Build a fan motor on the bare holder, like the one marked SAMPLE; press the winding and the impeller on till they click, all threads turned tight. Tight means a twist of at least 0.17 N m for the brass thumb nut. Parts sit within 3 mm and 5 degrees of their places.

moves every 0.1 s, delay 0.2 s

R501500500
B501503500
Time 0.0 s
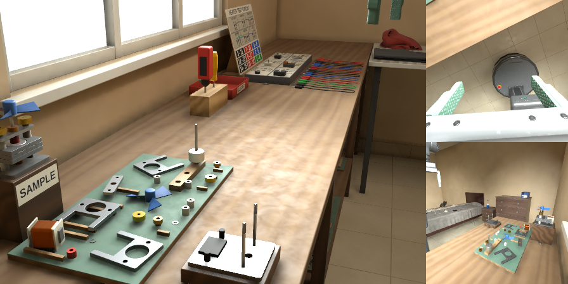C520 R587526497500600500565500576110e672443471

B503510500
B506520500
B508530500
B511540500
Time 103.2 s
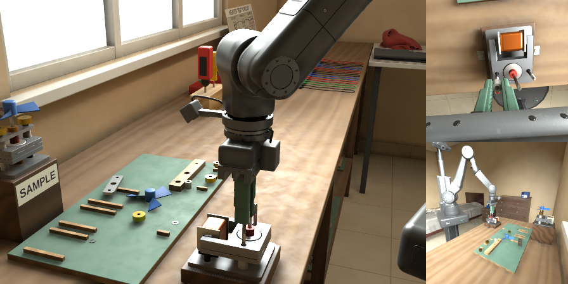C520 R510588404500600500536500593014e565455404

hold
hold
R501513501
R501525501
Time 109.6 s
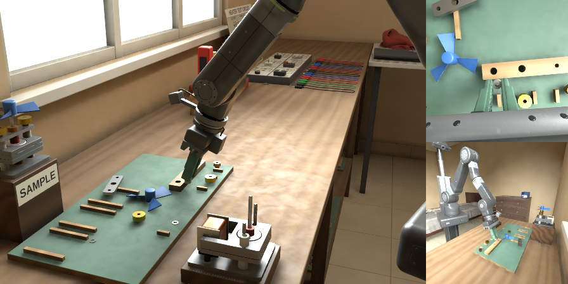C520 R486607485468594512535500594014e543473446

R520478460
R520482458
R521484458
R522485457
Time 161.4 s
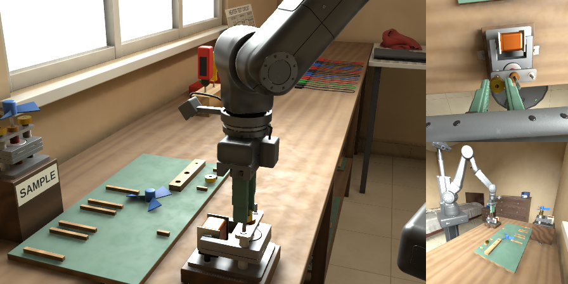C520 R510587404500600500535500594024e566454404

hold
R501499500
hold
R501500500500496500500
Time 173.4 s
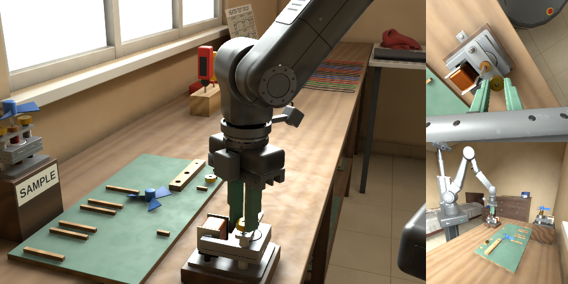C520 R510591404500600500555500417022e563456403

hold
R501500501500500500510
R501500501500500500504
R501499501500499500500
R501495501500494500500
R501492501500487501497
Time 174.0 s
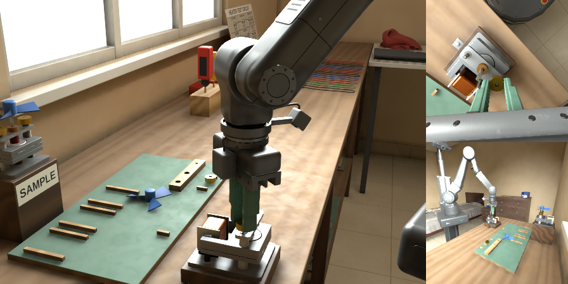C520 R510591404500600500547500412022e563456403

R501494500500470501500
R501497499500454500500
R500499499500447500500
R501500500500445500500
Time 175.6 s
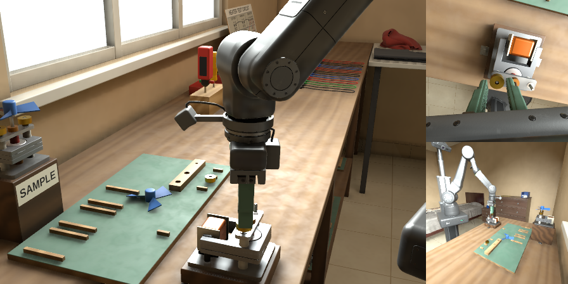C520 R511589404500600500495500600029e565455404

R500500501500445500500
R500499501500445500500
R500499501500445500500
R500499501500446501500
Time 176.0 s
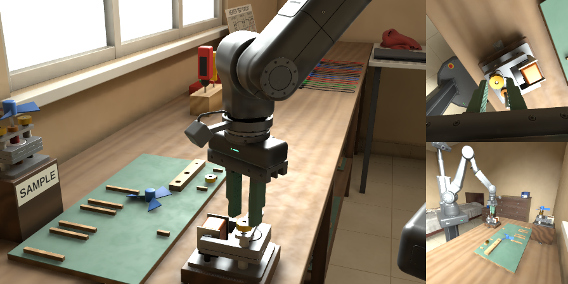C520 R510589405500600500423500563029e565455404

R500500501500446501500
R501500500500445500500
R500499500500445500500
R500499500500445500500
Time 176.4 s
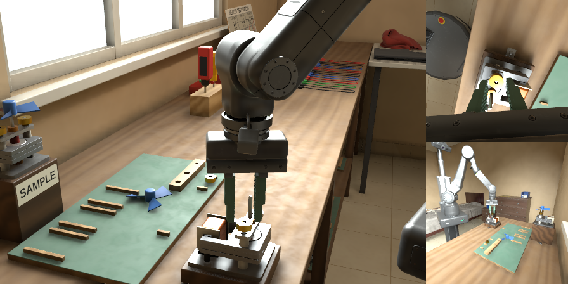C520 R510588405500600500401500487029e565455404

R500499500500445500500
R501500500500445500500
R501500500500445500500
R501500500500449500500
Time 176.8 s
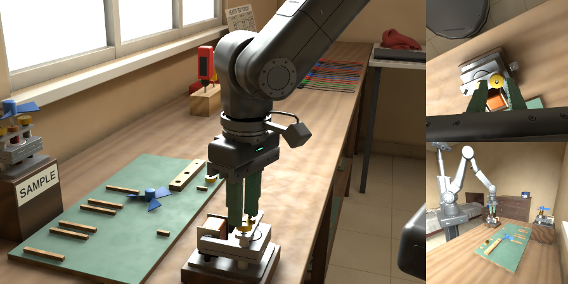C520 R510588405500600500443500418029e565455404

R501503500500468500500
R501507500500489500471
hold
R500501501
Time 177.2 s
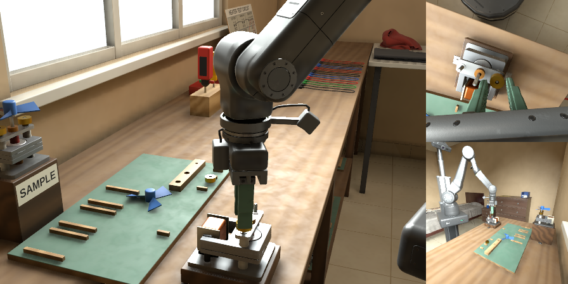C520 R510589404500600500508500400029e564455404

R501500501
hold
hold
hold
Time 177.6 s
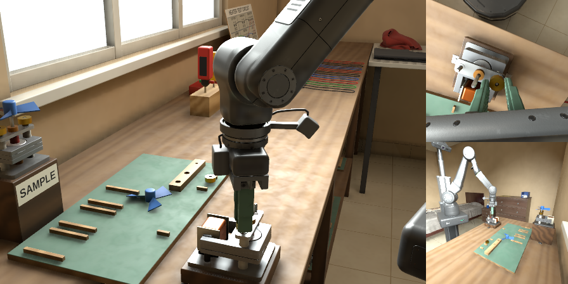C520 R510591404500600500509500400024e563456403

hold
R501500501500523501500
R501500501500547501500
R501500501500555500500
R501500501499555500500
R501500501499556500500
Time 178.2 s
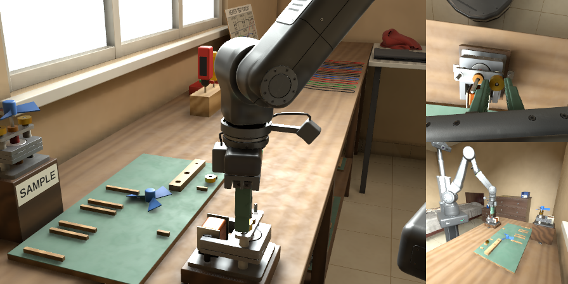C520 R510591404500600500475500403024e563456403

R501500501500556500500
R501500501500556500500
R501500501500556500500
R501500500500556500500
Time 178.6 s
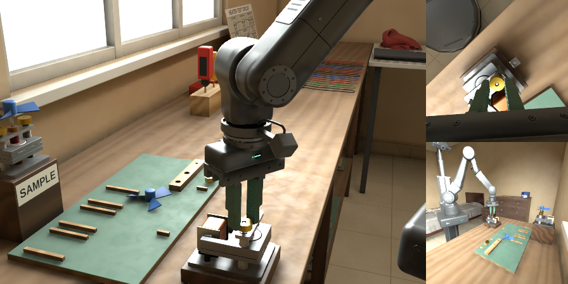C520 R510591405500600500411500454024e563456403

R501500500500556500500
R501500500500556500500
R501500500500556500500
R501500500500556500500
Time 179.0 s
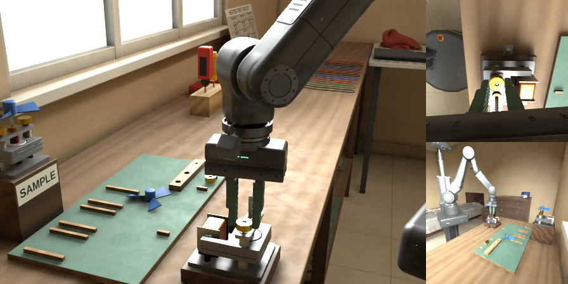C520 R510591405500600500406500535024e563456403

R500500500500555500500
R500500500500555500500
R500500500500556500500
R500500500500556501500
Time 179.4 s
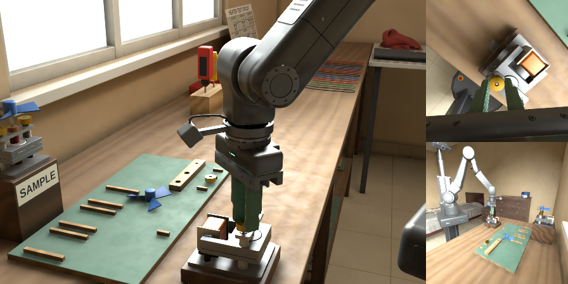C520 R511591405500600500464500593024e563456403

R499500500500556501500
R499500500500556500500
R499500500500556500500
R499500501500556500500
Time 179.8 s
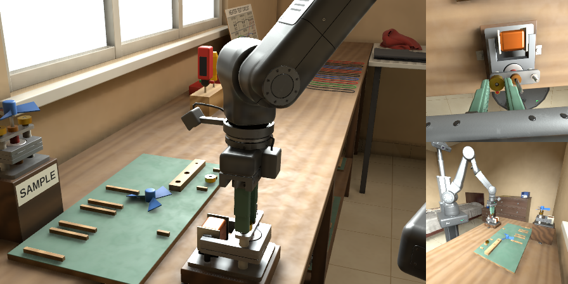C520 R511591404500600500545500589024e563456403

R499500501500556500500
R499500501500556500500
R499500501501555500500
R499500501501555500500
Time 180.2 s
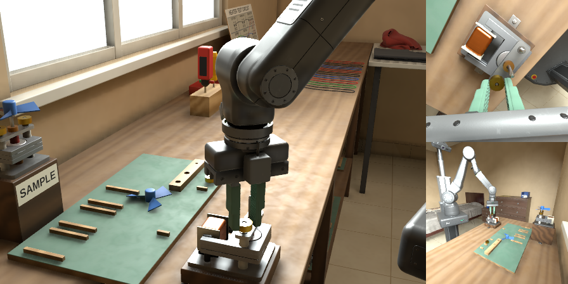C520 R510591404500600499597500525024e563456403

R500500502500556500500
R500500502500556500500
R500500502500552500500
R500500501500533500500
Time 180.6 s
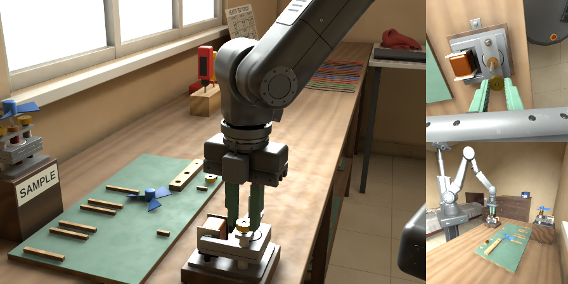C520 R510591404500600500583500445024e563456403

hold
R501500501
hold
R501500501500500500510
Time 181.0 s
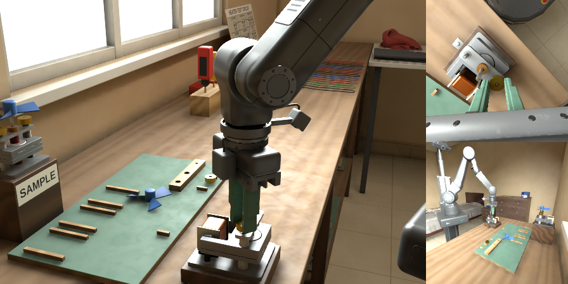C520 R510591404500600500547500412024e563456403

R501500501500500500503
R501499501500499500500
R501496501500494500500
R502492502500486500500
R502493501500469501497
R501497500500452501500
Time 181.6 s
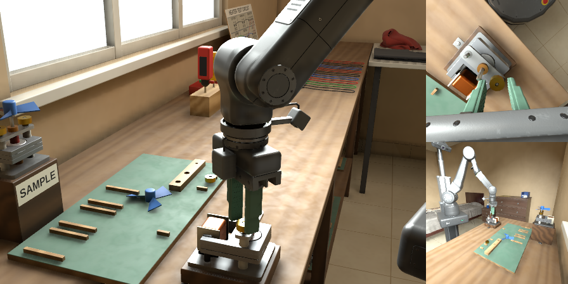C520 R510590404500600500550500413034e563456403

R500500500500443500500
R500500500500441500500
R501499501500442500500
R502499501500442500500
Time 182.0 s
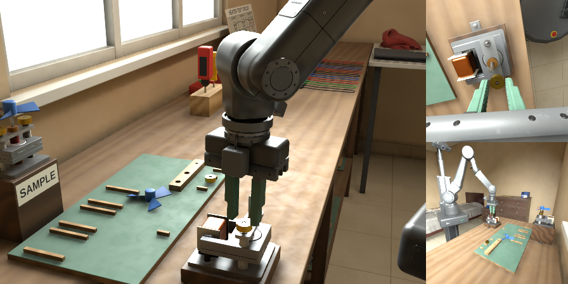C520 R510589404500600500592500460027e565455404

R501500501500442500500
R501500500500442500500
R501499500500442500500
R501499500500441500500
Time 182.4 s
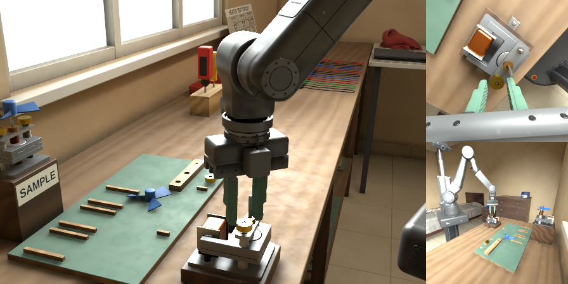C520 R510589405500600500589500545031e565455404

R501499501500441500500
R501500501500442500500
R501500500500442500500
R500500500500442500500
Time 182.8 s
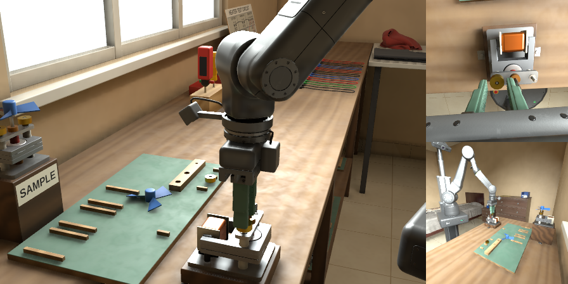C520 R510589404500600500522500598031e565455404

R500499500500442500500
R501499501500442500500
R501499501500442500500
R501499501500442501500
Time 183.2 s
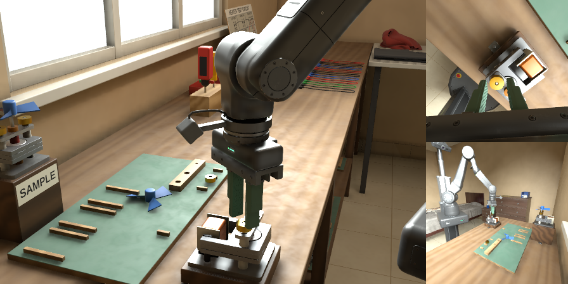C520 R510589404500600500439500579031e564455404

R501500500500441501500
R501500500500441500500
R501500501500442500500
R501500501500446500500
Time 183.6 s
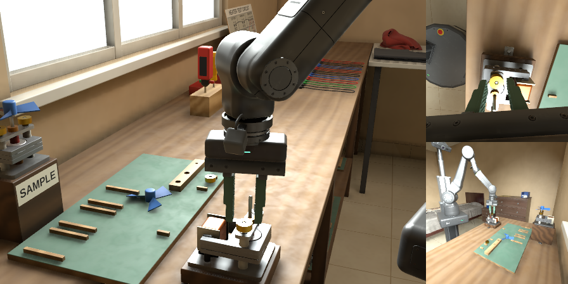C520 R510589404500600500400500504031e565455404

R501503501500466500500
R501507500500488500469
hold
hold
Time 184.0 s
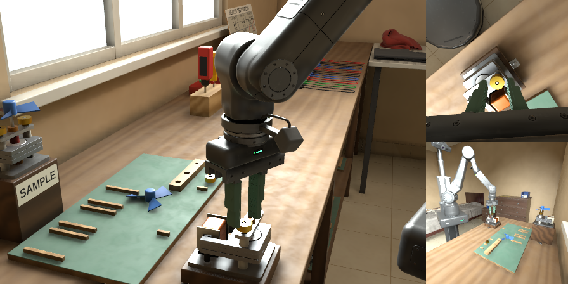C520 R510589405500600500423500436031e564455404

R501500501
hold
hold
hold
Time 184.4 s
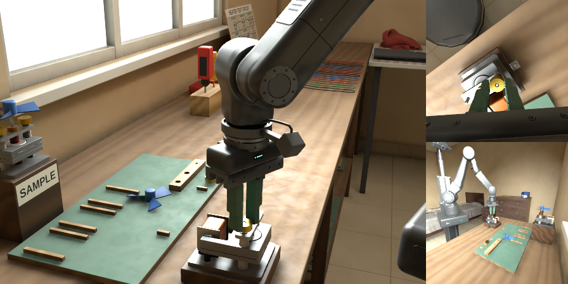C520 R510591404500600500424500435024e563456403

hold
R501500500500523500500
R501500500500546500500
R501500500500554500500
R501500500500554500500
R500500500500555500500
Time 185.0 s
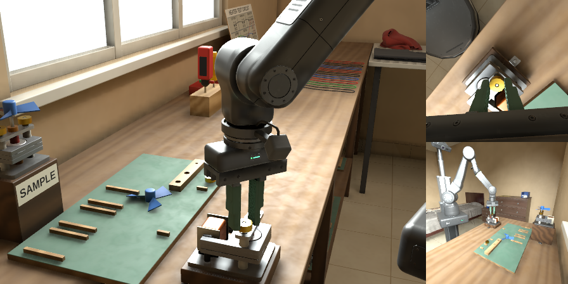C520 R510591404500600500407500464023e563456403

R500500500500555500500
R500500500500554500500
R500500500500554500500
R500500500500555501500
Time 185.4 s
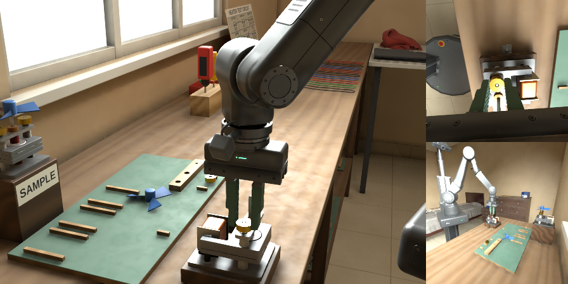C520 R510591404500600500410500544023e563456403

R500500500500555501500
R500500501500555500500
R501500501500555500500
R501500501500554500500
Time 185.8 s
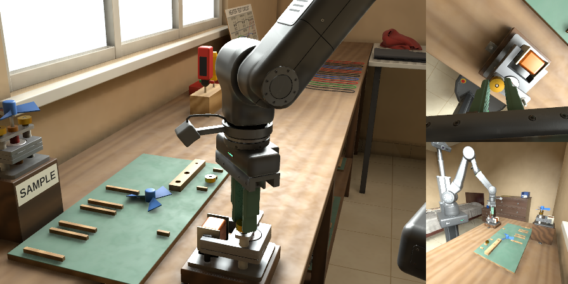C520 R510591404500600500471500596023e563456403

R501500501500554500500
R501500501500555500500
R501500501500555500500
R501500501500555500500
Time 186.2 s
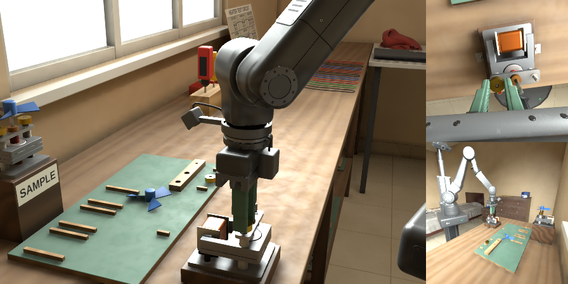C520 R510591404500600500550500587023e563456403

R500500501500554500500
R500500500500554500500
R500500500500555501500
R500500500500555501500
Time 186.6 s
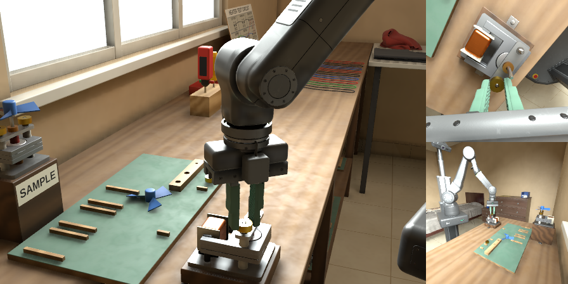C520 R510591404500600500598500522023e563456403

R500500501500555500500
R500500501500554500500
R500500501500550501500
R500500501500532501500
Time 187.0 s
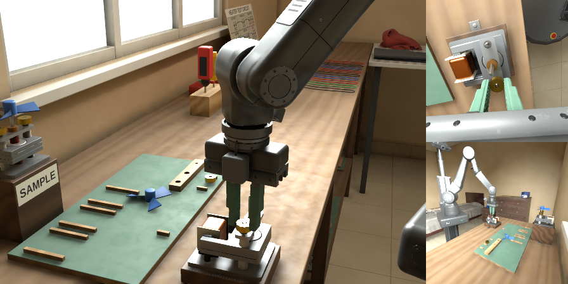C520 R510591404500600500582500443023e563456403

hold
R500500501500502500500
hold
hold
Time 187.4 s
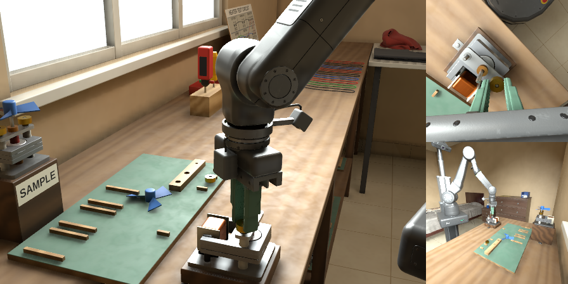C520 R510591404500600500546500411023e563456403

R500500501500499500510
R500500501500499501504
R500499501500498501500
R500496501500494500500
R500492500500486500507
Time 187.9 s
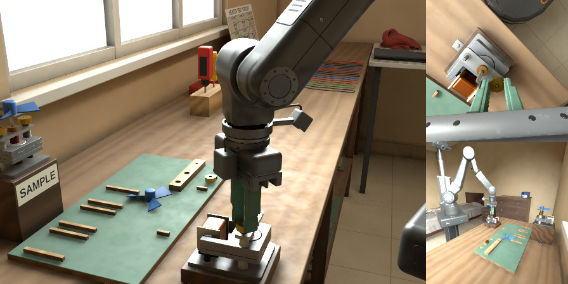C520 R510591404500600500546500411023e563456403

R500493500500468500500
R500497499500450501500
R501500499500442500500
R502500500500441500500
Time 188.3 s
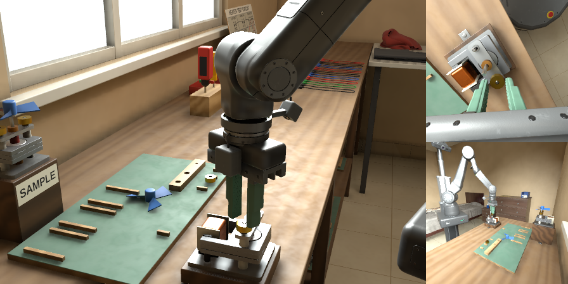C520 R510589404500600500574500432030e564455404

R501499501500441500500
R501499501500441500500
R502499500500441500500
R502500500500441500500
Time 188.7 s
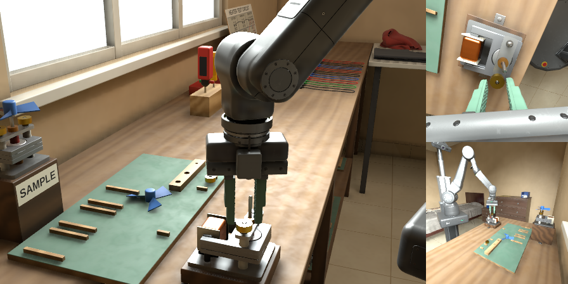C520 R510589404500600500599500515030e564455404

R501500501500442500500
R501500502500442500500
R501499502500441500500
R501499501500441500500
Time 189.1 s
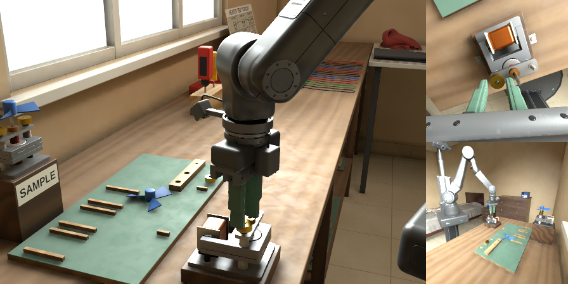C520 R510589404500600500552500586030e565455403

R501500501500441500500
R501500501500441500500
R501499501500441500500
R501499501500441500500
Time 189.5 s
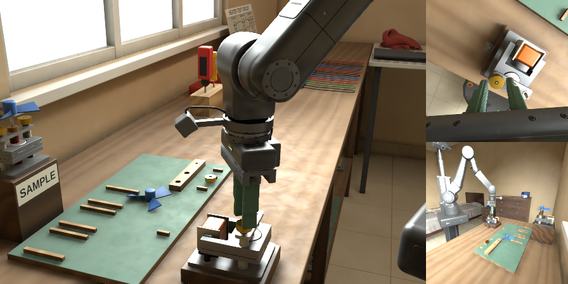C520 R511589405500600500466500594030e565455404

R500499501500441500500
R500500501500441500500
R500500501500441500500
R500499501500441500500
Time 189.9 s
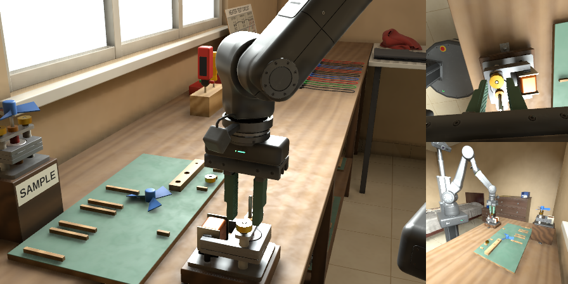C520 R510589405500600500405500532030e565455404

R500499500500441500500
R500500500500441500500
R500500500500441501500
R500499500500442501500
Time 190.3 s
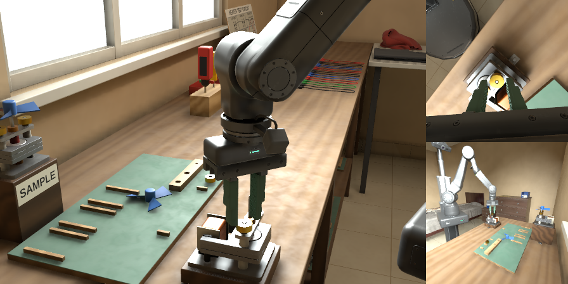C520 R510589405500600500415500447030e564455404

R501499500500442500500
R501500499500445500500
R501504500500465500500
R501507500500488500471
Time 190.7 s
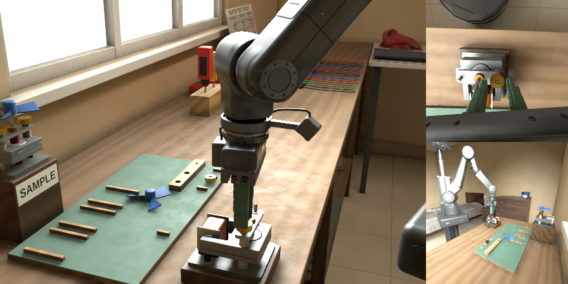C520 R510589405500600500486500401030e564455404

R500505501
hold
R501500501
hold
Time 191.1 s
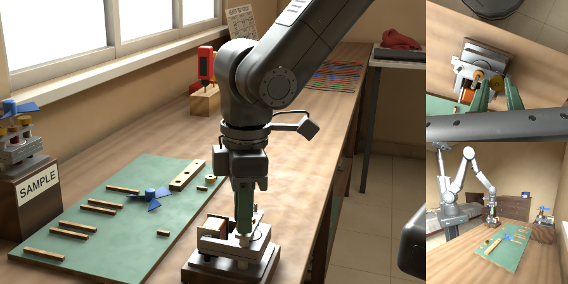C520 R510591404500600500507500400024e563456403

hold
R501500501500523500500
R501500501500547500500
R501500501500556500500
R501500501500556500500
R501500501500557500500
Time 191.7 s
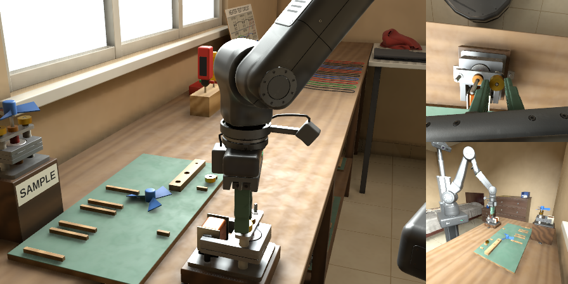C520 R510591405500600500473500404024e563456403

R501500501500557500500
R501500501500556500500
R501500500500556501500
R501500500500557501500
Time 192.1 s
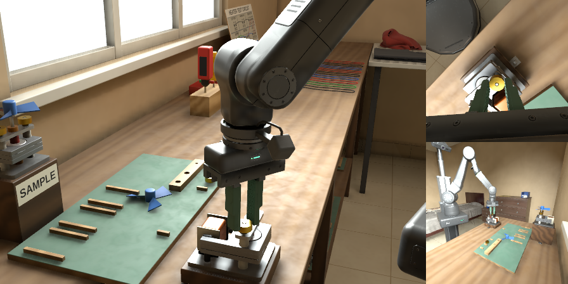C520 R510591405500600500410500457024e562456403

R501500500500557500500
R501500500500556500500
R501500500500556501500
R501500500500557501500
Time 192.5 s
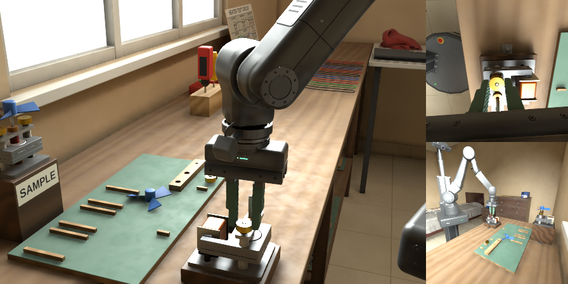C520 R511591405500600500408500540024e563456403

R500500500500557500500
R500500500500557500500
R500500500500553501500
R500500500500533501500
